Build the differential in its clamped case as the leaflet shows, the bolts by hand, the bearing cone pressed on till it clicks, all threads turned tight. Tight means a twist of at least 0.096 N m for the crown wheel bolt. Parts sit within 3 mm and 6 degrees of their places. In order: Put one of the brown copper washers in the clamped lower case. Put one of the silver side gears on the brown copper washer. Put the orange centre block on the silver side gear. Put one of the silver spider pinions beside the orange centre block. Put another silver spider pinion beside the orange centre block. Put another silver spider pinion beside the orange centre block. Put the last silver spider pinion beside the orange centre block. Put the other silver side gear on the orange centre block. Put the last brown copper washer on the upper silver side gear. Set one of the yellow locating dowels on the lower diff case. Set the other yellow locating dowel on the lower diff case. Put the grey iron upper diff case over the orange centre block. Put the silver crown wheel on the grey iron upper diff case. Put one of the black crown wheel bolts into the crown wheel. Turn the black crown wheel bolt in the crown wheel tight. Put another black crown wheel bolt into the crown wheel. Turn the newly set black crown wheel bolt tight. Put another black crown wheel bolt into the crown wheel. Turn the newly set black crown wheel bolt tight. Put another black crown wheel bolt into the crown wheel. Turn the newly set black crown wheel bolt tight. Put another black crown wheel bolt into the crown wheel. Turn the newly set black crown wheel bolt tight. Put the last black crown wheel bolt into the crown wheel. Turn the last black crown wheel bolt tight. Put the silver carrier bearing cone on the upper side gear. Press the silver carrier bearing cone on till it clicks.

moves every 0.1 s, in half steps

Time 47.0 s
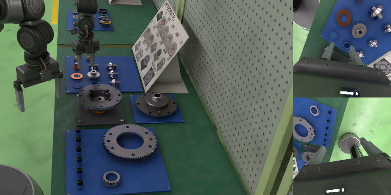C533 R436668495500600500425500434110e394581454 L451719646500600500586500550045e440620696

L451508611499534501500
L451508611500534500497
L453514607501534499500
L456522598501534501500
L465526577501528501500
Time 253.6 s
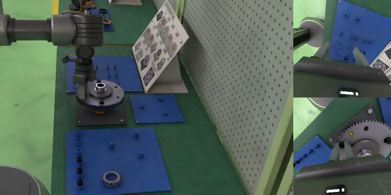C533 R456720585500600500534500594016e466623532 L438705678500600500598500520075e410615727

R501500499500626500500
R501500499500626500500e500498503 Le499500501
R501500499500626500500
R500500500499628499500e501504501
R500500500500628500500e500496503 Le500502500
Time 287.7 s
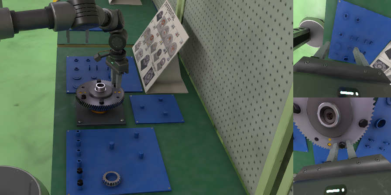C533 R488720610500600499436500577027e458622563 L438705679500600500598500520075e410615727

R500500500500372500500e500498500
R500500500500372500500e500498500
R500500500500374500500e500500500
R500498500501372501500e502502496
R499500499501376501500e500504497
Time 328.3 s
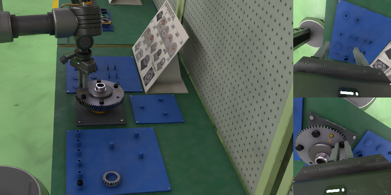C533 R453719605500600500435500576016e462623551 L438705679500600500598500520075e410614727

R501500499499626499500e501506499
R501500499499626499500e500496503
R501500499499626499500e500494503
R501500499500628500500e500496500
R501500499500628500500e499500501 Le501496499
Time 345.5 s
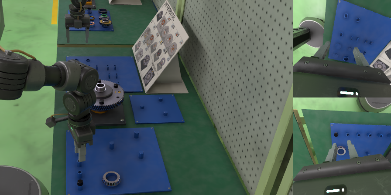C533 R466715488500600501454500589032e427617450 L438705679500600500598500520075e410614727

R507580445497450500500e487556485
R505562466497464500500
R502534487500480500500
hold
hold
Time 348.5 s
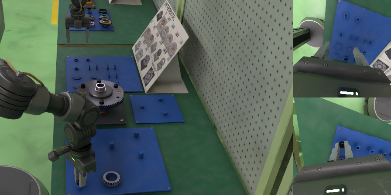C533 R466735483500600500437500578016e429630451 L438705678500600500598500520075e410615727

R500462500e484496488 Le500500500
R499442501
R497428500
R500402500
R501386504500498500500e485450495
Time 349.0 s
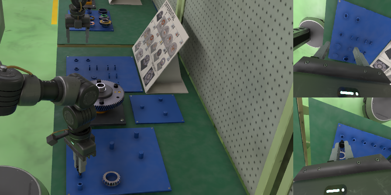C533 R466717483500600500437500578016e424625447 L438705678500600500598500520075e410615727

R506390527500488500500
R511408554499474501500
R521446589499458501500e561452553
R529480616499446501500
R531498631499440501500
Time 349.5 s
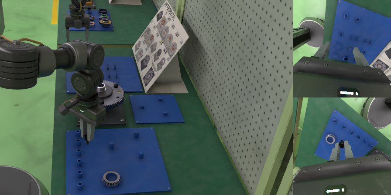C533 R471701503500600499416501554016e433613456 L438705678500600500598500520075e410615727

R530502632501438501500
R528500630503438500500
R527500626503440500500e569482604
R528500628501440499500e565486611
R530498629500440500500e557488615
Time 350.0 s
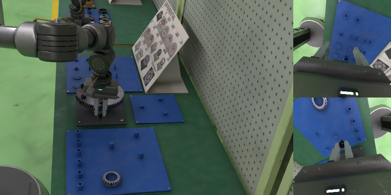C533 R478701536500600500400500502016e453609482 L438705678500600500598500520075e410615727

R530500629500440500500e550494619
R531500631501438499500e541494624
R528500630501438499500
R527498626501440499500
R526498619500444500500
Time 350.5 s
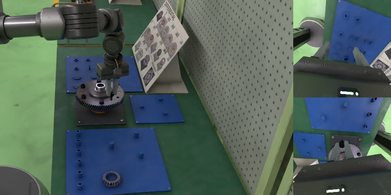C533 R486701569500600500413500450016e463608514 L438705678500600500598500520075e410615727

R525500609500448500500
R522500593501456499500
R517502576501464499500
R513514553501474499500
R509526537500482500500
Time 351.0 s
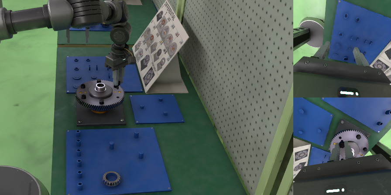C533 R490703589500600500434500425016e463609538 L438705679500600500598500520075e410615727

R506542519
R503548506
R500542500501500499500
R499526499
R499512499
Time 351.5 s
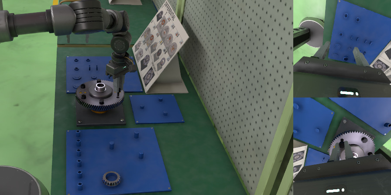C533 R491713590500600500436500423016e464616542 L438705678500600500598500520075e410615727

hold
hold
hold
hold
R499500499
R499502499
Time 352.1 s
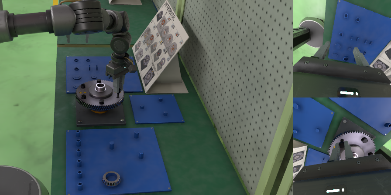C533 R491713590500600500436500423016e464616542 L438705679500600500598500520075e410615727

R500512500
R500522500
R500528500
R499526499
R499516499
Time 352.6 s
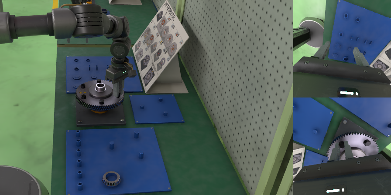C533 R491718591500600500436500423016e464620542 L438705679500600500598500520075e410615727

hold
hold
R500502500500550500504
R501502499500600500500
R501502499500626500500
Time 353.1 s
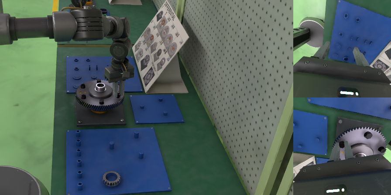C533 R491719591500600500410500457016e464623542 L438705679500600500598500520075e410615727

R500502497500628500500
R500502497500628500500e502516493
R500502497500628500500e500506497
R499502499500628500500e500502500 Le500504500
R499502499500628500500e500500503 Le499504501
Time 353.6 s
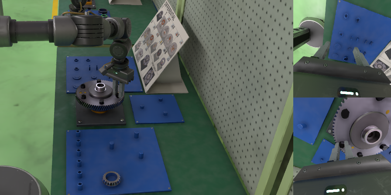C533 R491719591500600500422500563016e465627540 L438705679500600500598500520075e409615727

R499502499500628500500e500498500
R499502499500628500500e499502501 Le500502500
R499502499500628500500e500498500
R499502499500628500500
R499502499500626500500e500506500 Le500502500
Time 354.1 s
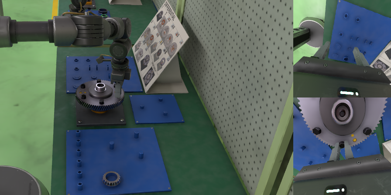C533 R491719591500600500524500597016e465627540 L438705679500600500598500520075e409616727

R499502499500628500500e499498501
R499502499500628500500e500496503 Le500494500
R499502499500628500500e500502500 Le500494500
R499502499500626500500e501502499
R499502499500626500500e499500501
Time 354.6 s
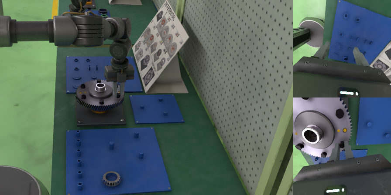C533 R491719591500600500598500520016e465627540 L438705679500600500598500520075e409615727

R500502500500628500500e501502501
R500502500500626500500e503502500
R500502500500628500500e500502500 Le500498500
R500502500500624500500e500504500
R500502500500604500500
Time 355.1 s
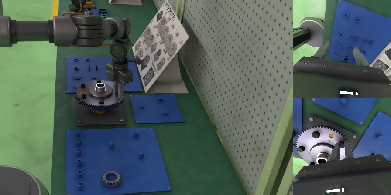C533 R491719591500600500563500422016e465627541 L438705679500600500598500520075e410615727

R500502500500580500500e501506499
R500502500500550500500
R501502499500526500511e501492501
R501502499500510500500
hold
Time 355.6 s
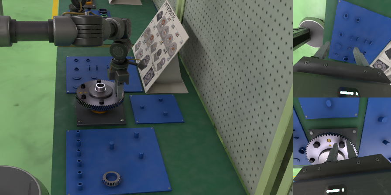C533 R491719590500600500535500406027e465627541 L438705679500600500598500520075e410615727

R500500500
R500498500500492500500
R500498500500450500500
R500498500500404500500
R500500500500378500500e497466511
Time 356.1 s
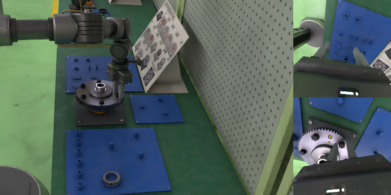C533 R491719590500600500571500430027e465625541 L438705679500600500598500520075e410615727

R499500501500372500500
R497498500500372500500
R499498499500372500500
R499500499500374500500
R500500500500374500500e498492504
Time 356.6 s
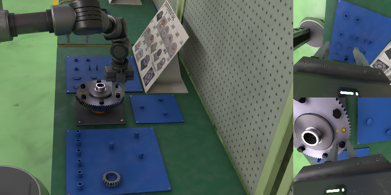C533 R491719590500600500594500535027e463617544 L438705678500600500598500520075e410615727

R500500500500372500500e500500500
R501500499500374500500e500500500
R500500500500372500500e500500500
R499500501500372500500e500500500
R500500500500374500500e502504496
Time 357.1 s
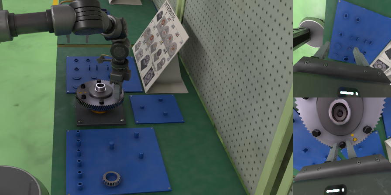C533 R491719590500600500509500600027e463617544 L438705679500600500598500520075e410615727

R500498500500374500500e500500500
R500500500500372500500e500500500
R500500500500372500500e500502500
R500500500500374500500e500502503
R499500499500374500500e500500503
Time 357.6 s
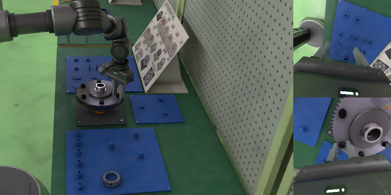C533 R491719590500600500414500551027e463618544 L438705679500600500598500520075e410615727

R499500499500374500500e500498500
R500500500500372500500e500500500
R500500500500372500500e500500500
R500498500500376500500e500500500
R500498500500396500500e500500500
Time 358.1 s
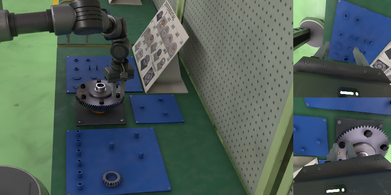C533 R491719590500600500415500447027e463617544 L438705679500600500598500520075e410615727

R500500500500422500500
R500500500500450500500
R500500500500474500483
hold
hold
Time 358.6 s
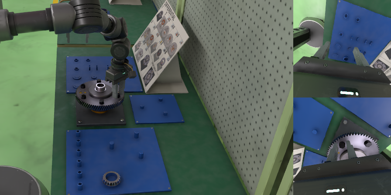C533 R491719591500600500436500423020e463616545 L438705679500600500598500520075e410615727

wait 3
R499500499500500500493
hold
hold
R499500499500550500500
R500500500500600500500
R500500500500626500500
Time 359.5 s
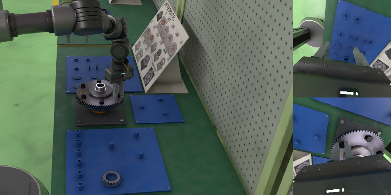C533 R491719591500600500415500448016e464618544 L438705679500600500598500520075e410615727

R500500500500626500500
R500500500500626500500
R500500500500626500500
R500500500500628500500
R500500500500628500500e503516495
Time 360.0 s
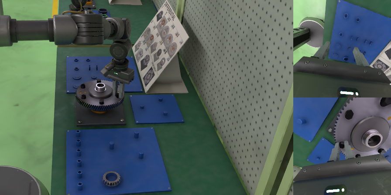C533 R491719591500600500416500554016e465627541 L438705679500600500598500520075e410615727

R500500500500628500500e501502499
R500500500500628500500e500498500
R500500500500626500500e501500499
R501500499500626500500e501498499
R501500499500628500500e499494501
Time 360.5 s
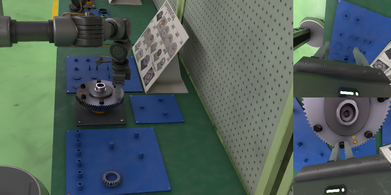C533 R491719591500600500513500599016e465627540 L438705679500600500598500520075e410615727

R501500499499628499500e501496501
R500500497499628499500e501500499
R500500497500626500500e502502496
R500500497500626500500e500502497
R500500497500626500500e500498503
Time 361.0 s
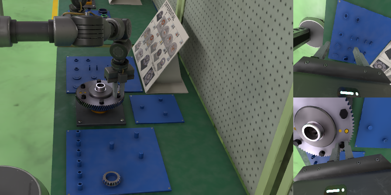C533 R491719591500600500595500531016e465627540 L438705679500600500598500520075e409615727

R499500499500628500500e500498500
R499500499500626500500e501498501
R499500499500628500500e499500501 Le499510501
R499500499500622500500
R499500499500604500500e500502497
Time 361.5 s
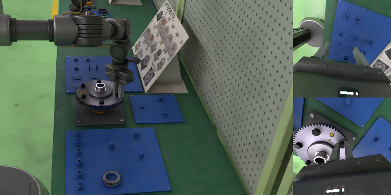C533 R491719591500600500570500429016e465628540 L438706679500600500598500520075e410615727

R499500499500580500500
R499500499500550500500
R499500499500526500511
hold
hold
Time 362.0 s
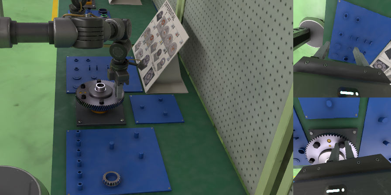C533 R491719590500600500535500406026e465628540 L438705679500600500598500520075e409616727

R500500500500500500500
R500500500500492500500
R500500500500450500500e498484504
R500498500500404500500 Le501494499
R500498500500378500500
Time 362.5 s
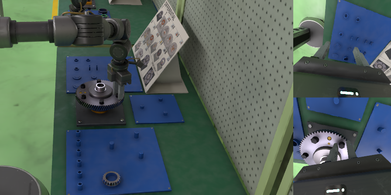C533 R491720590500600500564500423027e465625541 L438705679500600500598500520075e409616727

R500496500500374500500
R497502500499372501500
R500500500500372500500
R500500500500372500500
R500500500500374500500e497486508
